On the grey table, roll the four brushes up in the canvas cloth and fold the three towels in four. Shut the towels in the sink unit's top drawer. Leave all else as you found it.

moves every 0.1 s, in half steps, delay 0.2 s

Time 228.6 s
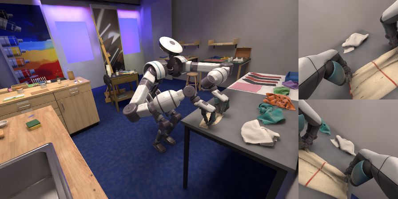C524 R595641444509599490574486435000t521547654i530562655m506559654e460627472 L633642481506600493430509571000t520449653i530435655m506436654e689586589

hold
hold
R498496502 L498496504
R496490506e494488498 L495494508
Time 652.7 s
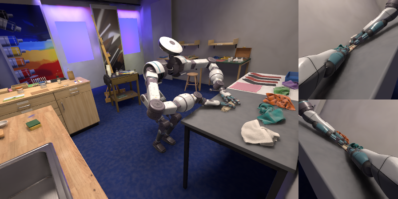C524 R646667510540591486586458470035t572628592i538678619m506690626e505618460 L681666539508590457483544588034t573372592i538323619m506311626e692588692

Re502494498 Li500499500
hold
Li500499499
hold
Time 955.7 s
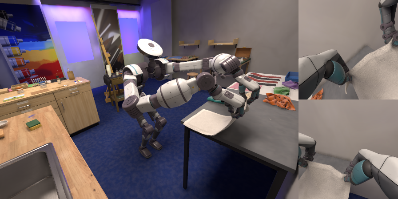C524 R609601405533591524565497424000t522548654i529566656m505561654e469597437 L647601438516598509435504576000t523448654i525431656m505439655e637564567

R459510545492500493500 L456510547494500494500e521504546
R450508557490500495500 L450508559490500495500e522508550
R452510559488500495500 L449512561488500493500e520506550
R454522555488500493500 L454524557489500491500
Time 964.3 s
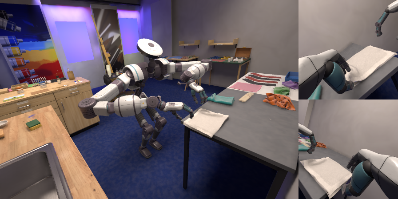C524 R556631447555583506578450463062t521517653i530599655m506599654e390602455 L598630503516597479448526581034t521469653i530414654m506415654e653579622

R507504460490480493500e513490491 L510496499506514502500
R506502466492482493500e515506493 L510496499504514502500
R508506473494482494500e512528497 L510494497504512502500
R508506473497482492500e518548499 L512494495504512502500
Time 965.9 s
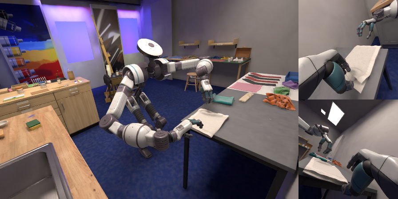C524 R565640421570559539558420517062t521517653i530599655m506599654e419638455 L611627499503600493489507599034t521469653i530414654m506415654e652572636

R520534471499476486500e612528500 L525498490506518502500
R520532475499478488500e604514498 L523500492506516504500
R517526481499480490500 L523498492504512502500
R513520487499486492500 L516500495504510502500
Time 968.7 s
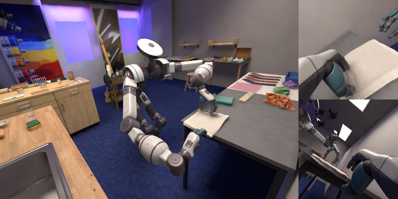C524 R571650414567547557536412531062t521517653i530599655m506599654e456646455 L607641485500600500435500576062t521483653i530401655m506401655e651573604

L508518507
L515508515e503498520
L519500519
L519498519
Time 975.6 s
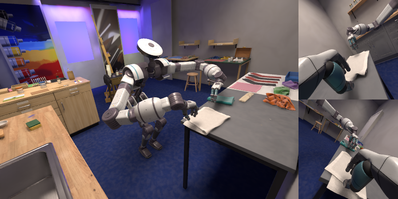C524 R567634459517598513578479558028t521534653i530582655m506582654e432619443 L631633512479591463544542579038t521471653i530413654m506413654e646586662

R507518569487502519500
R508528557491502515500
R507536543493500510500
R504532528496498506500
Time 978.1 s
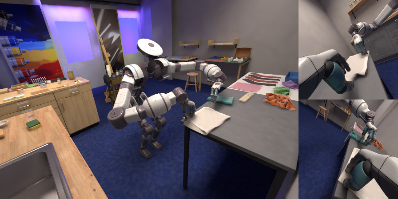C524 R568647477501600500581499558020t521538653i530577655m506580654e441619442 L631633512479591463544542579038t521471653i530413654m506413654e646586662

Rt500505500i500493500m500501500
Rt500505500i500492499
Rt500506500i500492499
Rt500506500i500492499
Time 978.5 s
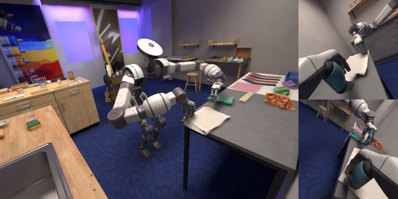C524 R568647477501600500581499558013t521542654i530571656m506579654e440619442 L631633512479591463544542579038t521471653i530413654m506413654e646586662

Rt500506499i500494499
Rt501507499
Rt501507499i500496499
Rt501506498i500495498m500499500
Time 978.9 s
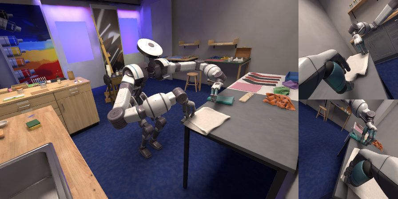C524 R568647477501600500581499558005t521546654i530564655m506579654e440619442 L631633512479591463544542579038t521471653i530413654m506413654e646586662

Rt502512496i499490496m500496499
Rt502518493i499488495m500493498
Rt503519493i499490496
hold
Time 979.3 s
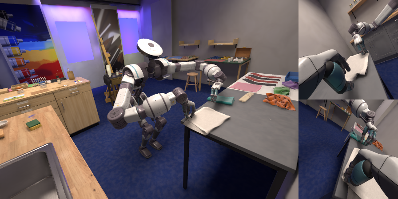C524 R568647477501600500581499558001t520548654i530559654m506579654e440619442 L631633512479591463544542579038t521471653i530413654m506413654e646586662

hold
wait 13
R500496498
R500488496
R500484496
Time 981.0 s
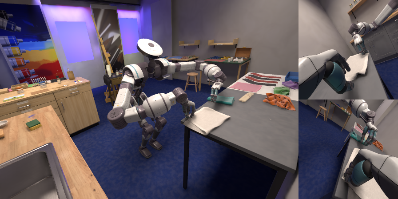C524 R568647478500600500581500558000t518550653i529559654m505576653e441620442 L631633512479591463544542579038t521471653i530413654m506413654e646586662

R500482498
R500482498
R500482498
hold
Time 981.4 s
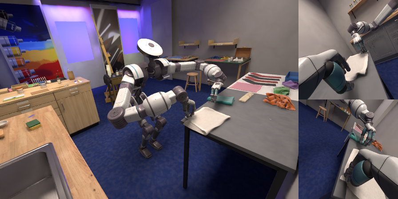C524 R568643477500600500581500558000t518550653i529559654m506573653e441618442 L631633512479591463544542579038t521471653i530413654m506413654e646586662

R500496500
Re498492498
hold
hold
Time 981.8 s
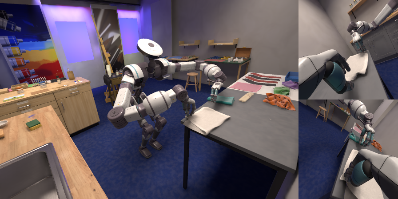C524 R568642477500600500581500558000t518550653i529559654m506573653e441617441 L631633512479591463544542579038t521471653i530413654m506413654e646586662

R501488492500498500500
R501478486
R501472482500498500500
R499474482500498500500
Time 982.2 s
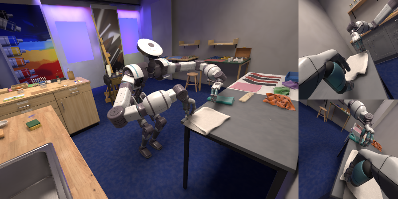C524 R568640476500600500581500559000t518550653i529559654m506573653e441616441 L631633512479591463544542579038t521471653i530413654m506413654e646586662

R499472482500498500500
R501470482500498500500
R501470482500496500500
R501474482
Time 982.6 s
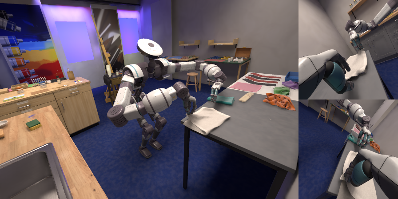C524 R568633471500600500580500560000t518550653i529559654m506573653e443613440 L631633512479591463544542579038t521471653i530413654m506413654e646586662

R502484476500498502500
R500492470500498502500
R500496468500496500500
R500496466
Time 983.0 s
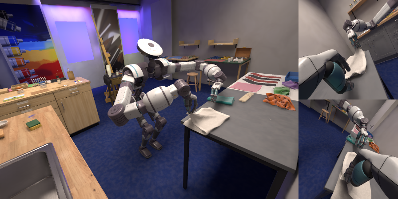C524 R568630467500600501579500562000t518550653i529559654m506573653e444611439 L631633512479591463544542579038t521471653i530413654m506413654e646586662

R500496466498498500500
R500498468498498500500
R497508482
R494520494500498500500
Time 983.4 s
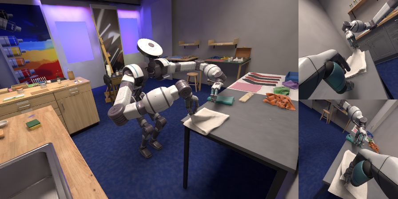C524 R568629460500600500577500563000t518550653i529559654m506573653e444611439 L631633512479591463544542579038t521471653i530413654m506413654e646586662

R492526499e490504501
R494526502500498500500e488504501
R494526502500498500500
R494526502
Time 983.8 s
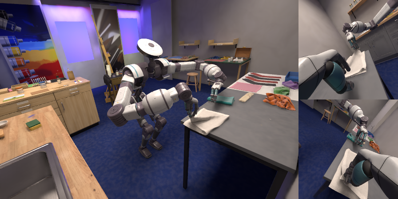C524 R567633459500600500577500564000t518550653i529559654m506573653e443612439 L631633512479591463544542579038t521471653i530413654m506413654e646586662

R496518500
hold
hold
hold
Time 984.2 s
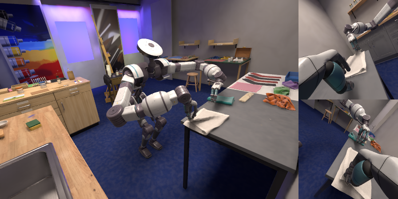C524 R566637459500600500576500565000t518550653i529559654m506573653e441614440 L631633512479591463544542579038t521471653i530413654m506413654e646586662

R498508498
R498518496
R496522496
R498522496
R498522496
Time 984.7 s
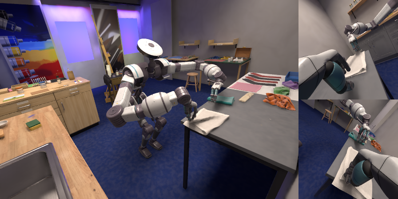C524 R566640458500600500576500565000t518550653i529559654m506573653e440615440 L631633512479591463544542579038t521471653i530413654m506413654e646586662

R498522498
R498512498
hold
hold
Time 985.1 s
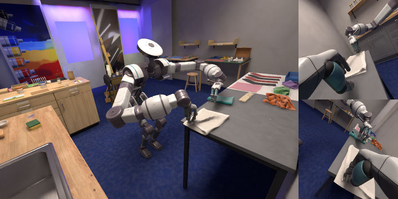C524 R566644458500600500576500565000t518550653i529559654m506573653e440616441 L631633512479591463544542579038t521471653i530413654m506413654e646586662

R500502500
hold
hold
hold
R500502500
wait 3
Rt505514495i500493497m500501500
Rt504502499i500508502m500504501
Rt504488501i500517502m500508502
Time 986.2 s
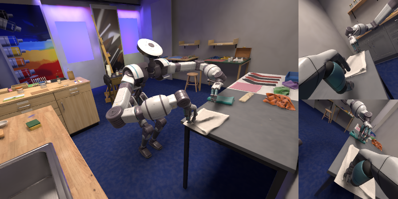C524 R566644458500600500576500565000t518550653i529559654m506573652e439616441 L631633512479591463544542579038t521471653i530413654m506413654e646586662

Rt503483501i501523501m500509502
Ri500521498m500508501
Ri500517498m500506501
Ri499511499
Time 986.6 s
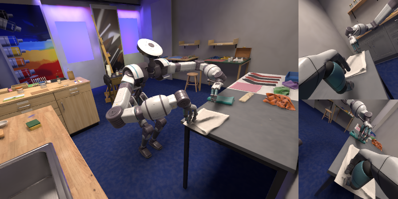C524 R565644458500600500576500565025t521535654i530580654m506582654e439616441 L631633512479591463544542579038t521471653i530413654m506413654e646586662

Ri500500501
Ri500495501
hold
Ri500497500
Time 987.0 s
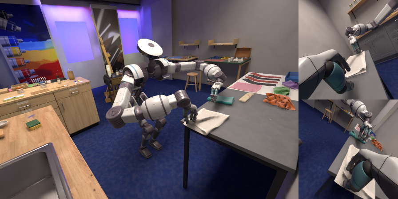C524 R566644458500600500576500565032t521533654i530586655m506584654e439616441 L631633512479591463544542579038t521471653i530413654m506413654e646586662

Rm500501500
Rm501500500
hold
hold
Rm500499501
hold
Rm499499500
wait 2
R498494498
R498486498
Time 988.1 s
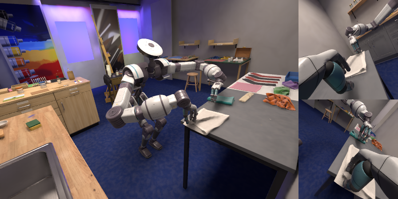C524 R566644458500600500576500565030t521533654i530583655m506583655e439617441 L631633512479591463544542579038t521471653i530413654m506413654e646586662

R498480500
R498480500
R494476498504498496500
R492470493507498492500
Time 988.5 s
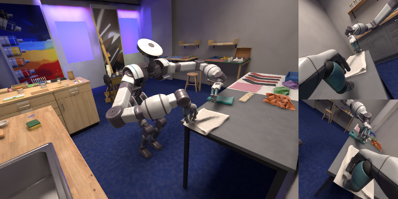C524 R565641458500600500576500565030t521533654i530583655m506583655e439615441 L631633512479591463544542579038t521471653i530413654m506413654e646586662

R491468491509500489500
R490470493509500489500e478494502
R494482496
R498492498502500498500
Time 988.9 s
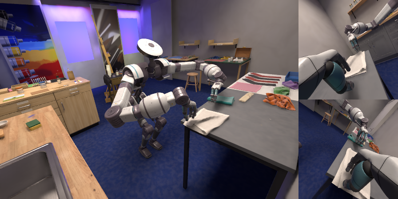C524 R564635457506600505576492565030t521533654i530583655m506583655e436615441 L631633512479591463544542579038t521471653i530413654m506413654e646586662

hold
hold
R493498483507500492500t500499500i500501500m500501500 L481496481504492498500t500501500i500499500m500498500
R488496467513500485500t500495500i500505500m500505500 L463494461508482497500t500505500i500495500m500495500
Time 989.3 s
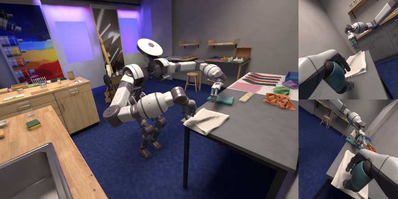C524 R564633456508599507575489565030t521533654i530583655m506583655e435614441 L631633512479591463544542579038t521471653i530413654m506413654e646586662

R483498457518502479500t500492500i500508500m500508500 L454490449510476497500t500508500i500492500m500492500e513464463
R483500457518500479500t500490500i500510500m500510500 L456490449510474497500t500508500i500492500m500492500
R485498461518500479500t500489500i500510500m500510500 L455490451510476495500
R487498463517500481500i500508500m500508500 L455492453510476495500
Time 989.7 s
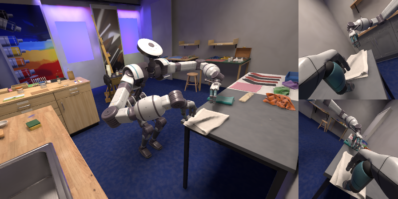C524 R562632452517597514574478563039t521528654i530588655m506588655e430617443 L626633506484593466536538585047t521475653i530408654m506408654e648582658

R485498461517500481500 L457490453510476495500
R485500459517500481500 L455492451510476497500
R491506461515500481500e489522511 L454496447510476497500
R496514466515500483500 L452498444510474499500
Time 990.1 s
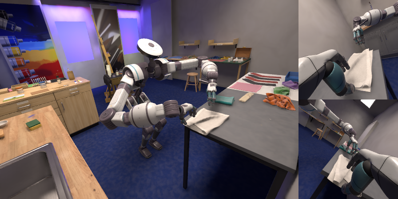C524 R560632444531591527569459560060t521518654i530599655m505599655e425622446 L617631496492595471522530593057t521480653i530403654m506403654e650574646

R498518468515500483500 L452500442510474501500e505484406
R498518468515500483500 L452502442512474501500e503484404
R498520468513500483500 L452502442512474499500e499486400
R498520466513500483500 L450502444512474499500e494488395
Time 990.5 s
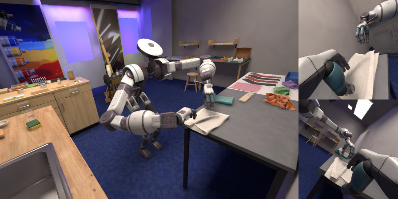C524 R559633437542583537563444554061t521517654i530599655m505599655e425628448 L607630485497597478505522597057t521480653i530403654m506403654e652570629

R500518466515500483500 L450502444510476501500e488488395
R498518468515500483500 L452502442510476501500e482486392
R498520468515502483500 L454504443512474499500e478484392
R500520470513502483500 L452502444512476499500e473484396
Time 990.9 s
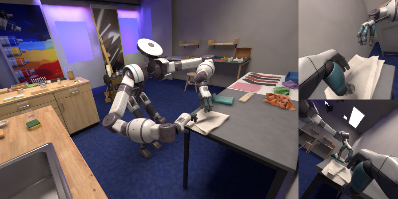C524 R559637430553571547553429546061t521517654i530599655m505599655e429636451 L596631472500599487485513598057t521480653i530403654m506403654e650566602

R500526478513500485500 L459512455510482501500e474492414
R503532490511500489500 L470522466508488501500
R504536496511500489500 L478528472506490500500
R504534496509500489500e525538520 L476526472504490502500
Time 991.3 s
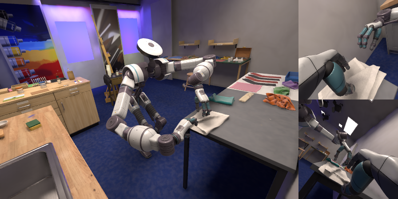C524 R559640425561560552545420539061t521517654i530599655m505599655e432641453 L587632463501600494471506595057t521480653i530403654m506403654e645564586

R500538494511500489500e530546526 L474528472506490502500
R502536494509500489500e530540524 L476526472506492500500
R502522496507500492500 L485516483
L496506494500498500500
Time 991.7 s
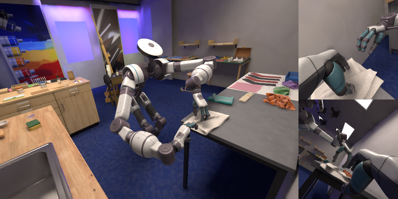C524 R560647424566551556538414533061t521517654i530599655m505599655e437649458 L582638457500600499464501593057t521480653i530403654m506403654e641566575

R500498502
hold
hold
L498502500
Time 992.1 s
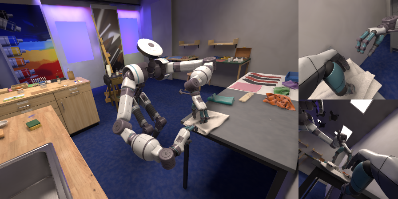C524 R560650424567546558535411530061t521517654i530599655m505599655e439652459 L581640455500600500461500592057t521480653i530403654m506403654e640567571

hold
L498500500
L498500500
hold
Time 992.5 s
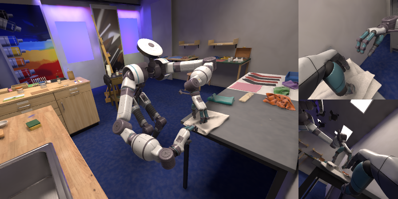C524 R560650424567547558536412530061t521517654i530599655m505599655e439652459 L580640455500600500462500592057t521480653i530403654m506403654e640567571

hold
L504508506t500503500i500497500m500498500
L509516513t500505500i500496500m500496500
L511520517i500496500
L511518515
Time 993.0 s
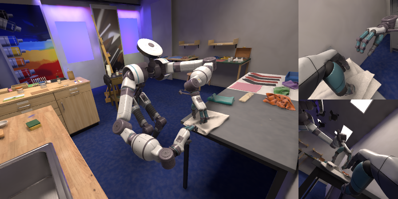C524 R560650424567547558535412530061t521517654i530599655m505599655e439652459 L581642456500600500462500592061t521483653i530401654m506401654e640568572

L507514509
L502510502e500500500
L500508500e500498500
L500508500e500498500
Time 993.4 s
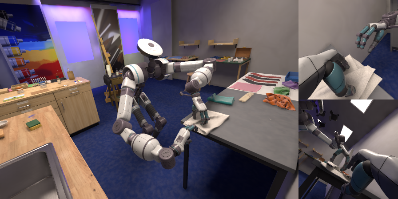C524 R560650424567547558536412530061t521517654i530599655m505599655e439652459 L583645458500600500462500592065t521485653i530399654m506399654e641570574

Le500502500
hold
hold
Lt500501500i500499500m500498500
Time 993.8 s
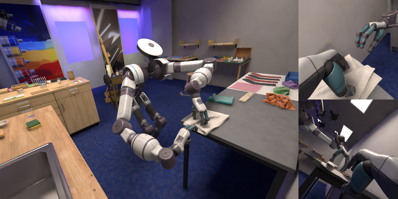C524 R560650424567547558536412530061t521517654i530599655m505599655e439652459 L583646458500600500462500592066t521485653i530399654m506399654e641570574

Lt500505499i500495500m500494500
L500502498t501510499i500490500m500490500
Lt501515500i500486500m500485500
Lt501517500i500483500m500483500
Lt500518499i501483499m500482499
Lt500517498i501484498m500482499
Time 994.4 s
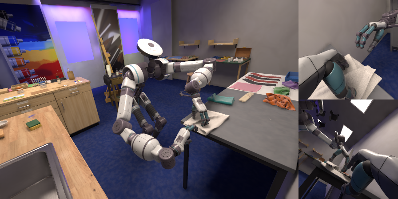C524 R560650424567547558536412530061t521517654i530599655m505599655e439652459 L583646458500600500462500592090t522497653i530387655m506387654e641570574

Lt500515496i501485496m500482498
Lt500511496i500490496m500486499
Lt500500499i499500500m500492499
Lt500490504i499507503m500506502
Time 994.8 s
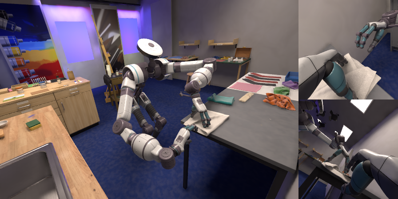C524 R560650424567547558536412530061t521517654i530599655m505599655e439652459 L583646458500600500462500592119t522517651i531367652m506368653e641570574

Lt500483506i500510503m500512502
Lt500484505i500510503m500513502
Lt500491503m500509501
L500502500t500498500i500502500m500505500
